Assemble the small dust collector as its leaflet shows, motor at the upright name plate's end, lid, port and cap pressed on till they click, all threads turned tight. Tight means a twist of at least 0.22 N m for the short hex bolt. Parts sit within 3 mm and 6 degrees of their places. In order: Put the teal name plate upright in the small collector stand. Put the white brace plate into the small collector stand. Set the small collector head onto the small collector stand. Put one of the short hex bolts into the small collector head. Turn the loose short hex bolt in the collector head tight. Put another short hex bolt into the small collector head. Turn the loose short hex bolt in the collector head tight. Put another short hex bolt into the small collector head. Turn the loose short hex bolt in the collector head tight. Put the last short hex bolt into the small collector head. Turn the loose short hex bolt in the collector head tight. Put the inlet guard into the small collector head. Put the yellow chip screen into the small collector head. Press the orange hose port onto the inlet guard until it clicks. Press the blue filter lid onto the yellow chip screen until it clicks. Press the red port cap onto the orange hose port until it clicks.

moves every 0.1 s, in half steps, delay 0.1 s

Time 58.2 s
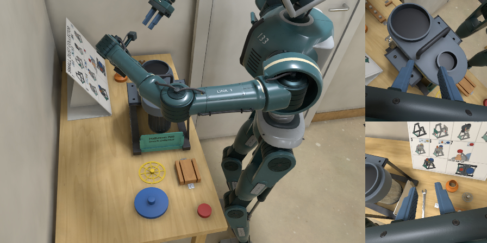C546 R471691575443569455437499578033e576640613 L476692487539581543575499434045e507650409

L479518473503466498500
L482522474503466498500
L482524474504466499500
L480524475506466498500
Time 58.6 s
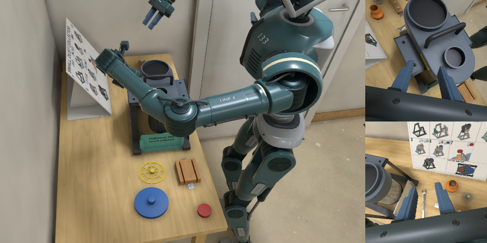C546 R471691575443569455437499578033e576640613 L471696481528580554590499456045e510653399

L482524474506466498500e519510457
L482526474504464499500e522504455
L484528474504464499500
L486530476504466499500
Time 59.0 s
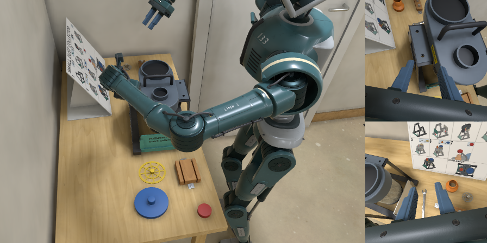C546 R471691575443569455437499578033e576640613 L467701476513577563598500481045e515656389

L486530476504466499500
L487530475504466499500
L488532476503466500500
L488532476504466502500
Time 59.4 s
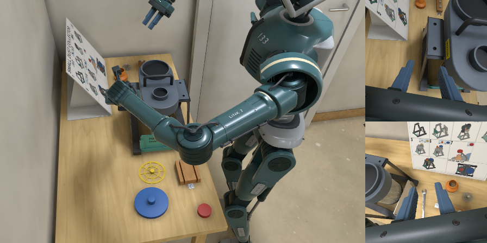C546 R471691575443569455437499578033e576640613 L464708471496575566600499507045e520658381

L490532478506466501500
L491534477506464501500
L492536479504464502500
L494538477504466502500
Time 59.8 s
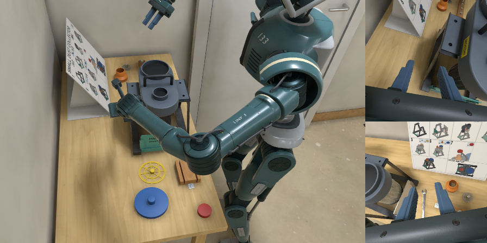C546 R471691575443569455437499578033e576640613 L462714466480573566595499530045e524660375

L496538476504468502500
L497538478504472502500
L499536481504476502500
L501526487501482502500
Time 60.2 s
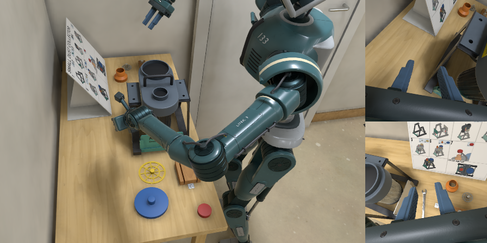C546 R471691575443569455437499578033e576640613 L461723461462570560584499554045e528661372

L499516491500488500500
hold
hold
hold
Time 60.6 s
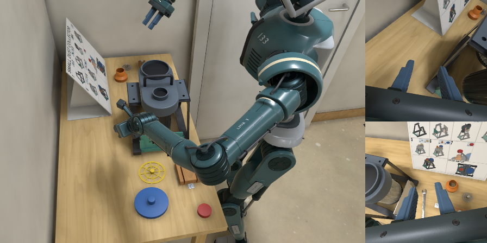C546 R471691575443569455437499578033e576640613 L461727459456569557578499562045e529664371

B500500501
B500498510
B501494525
B503489542
L500502500 B504486555
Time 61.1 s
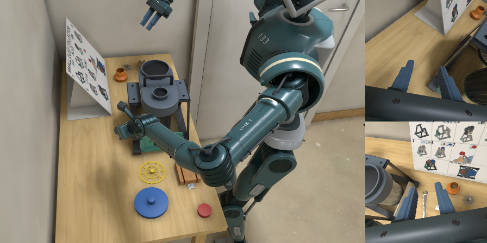C546 R468691571445569453434499575033e571640613 L461727455454569555576499565045e533664370

B504485562
B503485565
B503485562
B503487551
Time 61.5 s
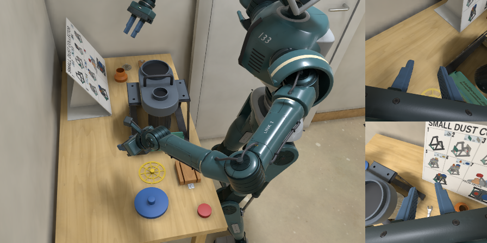C546 R452691552454569443422499562033e546640612 L467727437445569546563499577045e552664366

B502491537
B501496520
hold
hold
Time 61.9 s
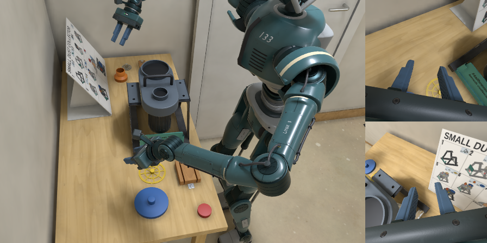C546 R444691538462569438415499552033e530640609 L472727426440569539554499584045e566664365

hold
hold
hold
R502506503502504499500
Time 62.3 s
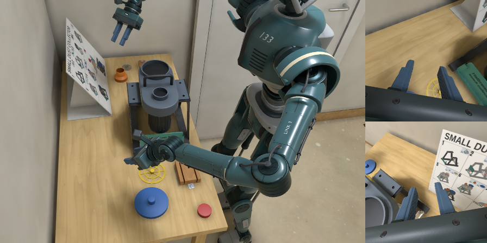C546 R444691539461569439415499553033e531640609 L472727426440569539554499584045e566664365

R504514509503508498500
R507524520507514495500
R509534528511520492500
R513546532512526489500
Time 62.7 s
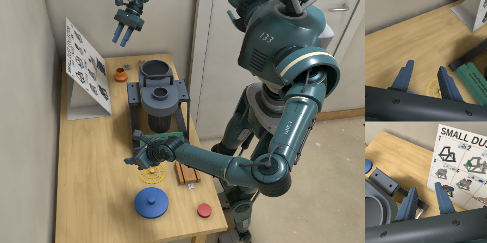C546 R445693540460570442417499556033e532640610 L472727425440569539554499584045e566664365

R516552537514530488500
R516554540514532485500
R516552540514532485500
R519554541513530484500
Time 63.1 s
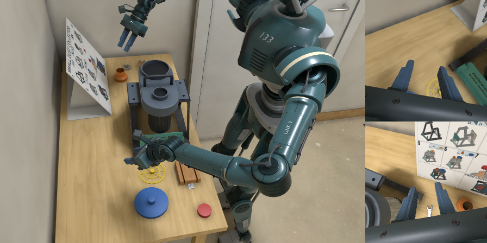C546 R448705549455580460433500574033e534641611 L472727425440569539554499584045e566664365

R519554541511532485500
R520554540510532483500
R520552540510532483500
R520552540509532482500e493514497
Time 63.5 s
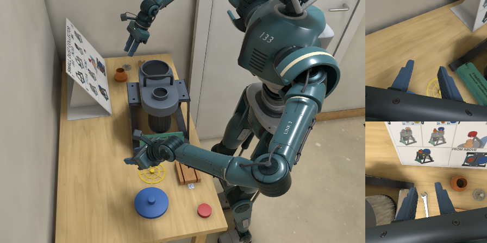C546 R452716557458588477452500588033e534642611 L472727425440569539554499584045e566664365

R519550538507532483500e493516497
R522550538506530481500
R521550537505530482500
R524554537503532481500
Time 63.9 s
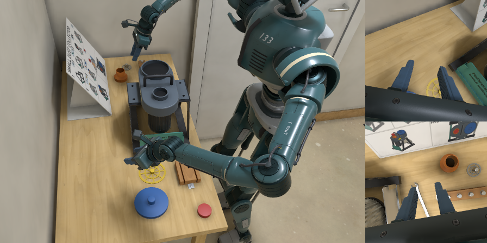C546 R457728566467594491474500596033e532644610 L472727425440569539554499584045e566664365

R522552536503532481500
R522550536503530481500
R522550536501532480500
R522550536499532481500
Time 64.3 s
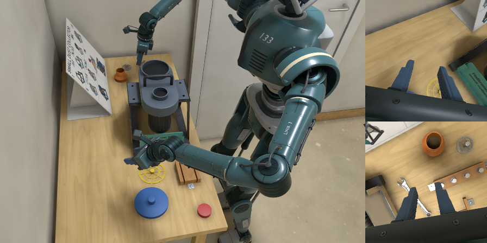C546 R462739574480598500497500600033e528646607 L472727425440569539554499584045e566664365

R521550534499530481500
R521544530497526482500
R517536525497524485500
R511526516498516490500
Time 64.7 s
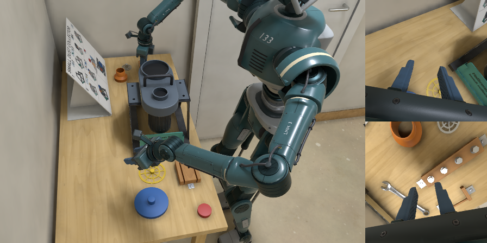C546 R466750581494600501520500598033e525650605 L472727425440569539554499584045e566664365

R507516510499510496500
R503508505
hold
hold
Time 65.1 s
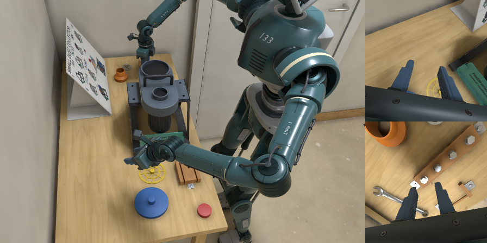C546 R468754584499600500529500596033e524652604 L472727425440569539554499584045e566664365

hold
R499504498499500498500
R499512498
R498520497
R498526497
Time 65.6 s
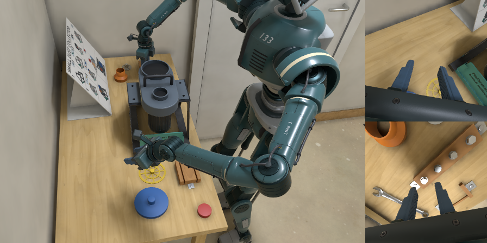C546 R468755584500600500529500596033e523652603 L472727425440569539554499584045e566664365

R497530495
R499534496
R500528497
R499520498
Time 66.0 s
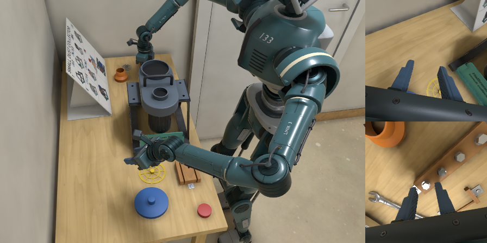C546 R468762583500600500529500596033e521656600 L472727425440569539554499584045e566664365

R500512500
R498508501
hold
hold
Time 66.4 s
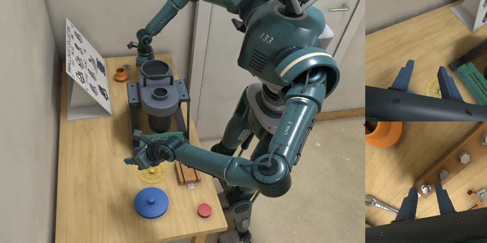C546 R468765583500600500529500596033e520658599 L472727425440569539554499584045e566664365

R502500499500500500468
hold
hold
hold
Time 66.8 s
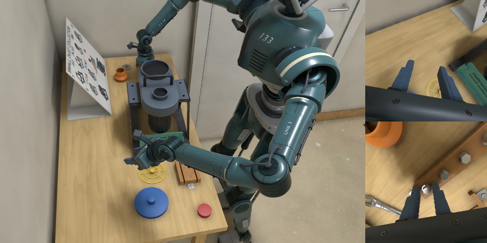C546 R468765582500600500529500596019e520658599 L472727425440569539554499584045e566664365

hold
hold
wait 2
R500494500
R500486500
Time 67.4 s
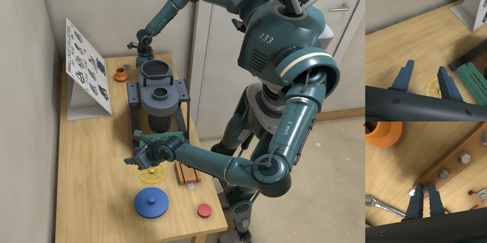C546 R468765582500600500529500596012e520658599 L472727425440569539554499584045e566664365

R498476497
R494464492
R491450477e501470504
R484440463
